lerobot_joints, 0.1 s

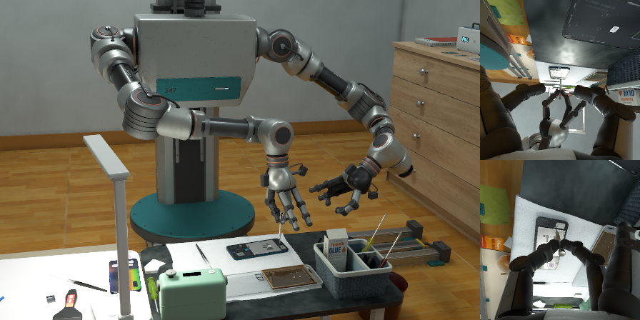R joints 72 -6 -102 90 64 -78 78, 479 160 95, 11 6 -99, 91 39 13, 0, tips 0 -10 144, 23 87 141, 0 7 146, -23 87 141. L joints 4 58 -20 91 -75 67 4, 451 319 96, 9 -72 -69, 99 12 0, 39, tips 0 29 129, 23 -103 129, 0 -28 131, -23 -99 132. Torso joints 308. Camera 1861 -316 748, -92 24 -32, 24 97 2
{"right_j1.pos": 71.6, "right_j2.pos": -6.1, "right_j3.pos": -102.2, "right_j4.pos": 90.2, "right_j5.pos": 64.3, "right_j6.pos": -78.2, "right_j7.pos": 77.8, "right_grip.pos": 0, "right_thumb_x.pos": 0.0, "right_thumb_y.pos": -9.5, "right_thumb_z.pos": 144.0, "right_index_x.pos": 23.0, "right_index_y.pos": 87.2, "right_index_z.pos": 141.2, "right_middle_x.pos": 0.0, "right_middle_y.pos": 7.3, "right_middle_z.pos": 146.3, "right_ring_x.pos": -23.0, "right_ring_y.pos": 87.2, "right_ring_z.pos": 141.2, "left_j1.pos": 3.7, "left_j2.pos": 58.0, "left_j3.pos": -20.4, "left_j4.pos": 91.1, "left_j5.pos": -75.5, "left_j6.pos": 67.4, "left_j7.pos": 3.5, "left_grip.pos": 31, "left_thumb_x.pos": 0.0, "left_thumb_y.pos": 29.1, "left_thumb_z.pos": 128.7, "left_index_x.pos": 23.0, "left_index_y.pos": -102.8, "left_index_z.pos": 129.0, "left_middle_x.pos": 0.0, "left_middle_y.pos": -27.8, "left_middle_z.pos": 130.7, "left_ring_x.pos": -23.0, "left_ring_y.pos": -99.2, "left_ring_z.pos": 132.1, "t1.pos": 308.0}

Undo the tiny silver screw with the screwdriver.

{"right_j1.pos": 69.0, "right_j2.pos": -8.0, "right_j3.pos": -100.0, "right_j4.pos": 88.1, "right_j5.pos": 61.8, "right_j6.pos": -84.2, "right_j7.pos": 102.2, "right_grip.pos": 0, "right_thumb_x.pos": 0.0, "right_thumb_y.pos": 13.5, "right_thumb_z.pos": 131.0, "right_index_x.pos": 23.0, "right_index_y.pos": 86.9, "right_index_z.pos": 141.3, "right_middle_x.pos": 0.0, "right_middle_y.pos": -32.6, "right_middle_z.pos": 115.3, "right_ring_x.pos": -23.0, "right_ring_y.pos": 86.9, "right_ring_z.pos": 141.3, "left_j1.pos": 3.7, "left_j2.pos": 58.0, "left_j3.pos": -20.5, "left_j4.pos": 91.0, "left_j5.pos": -75.5, "left_j6.pos": 67.4, "left_j7.pos": 3.4, "left_grip.pos": 32, "left_thumb_x.pos": 0.0, "left_thumb_y.pos": 29.0, "left_thumb_z.pos": 129.5, "left_index_x.pos": 23.0, "left_index_y.pos": -103.1, "left_index_z.pos": 129.2, "left_middle_x.pos": 0.0, "left_middle_y.pos": -28.5, "left_middle_z.pos": 131.0, "left_ring_x.pos": -23.0, "left_ring_y.pos": -102.8, "left_ring_z.pos": 128.6, "t1.pos": 308.5}
